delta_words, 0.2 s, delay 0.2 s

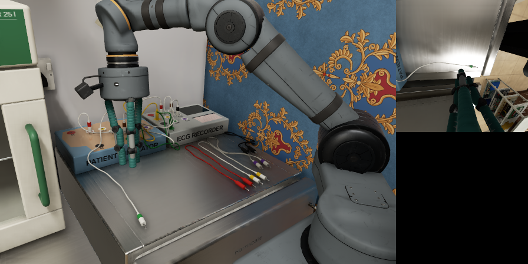R -132 338 587, 7 98 -18, 99 -8 -7, 20. Camera 451, 2 41 91, 100 -5 0

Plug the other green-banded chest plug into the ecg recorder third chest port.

R right 14 down 35 near 34 tipnear 14 ccw 2 tipright 8
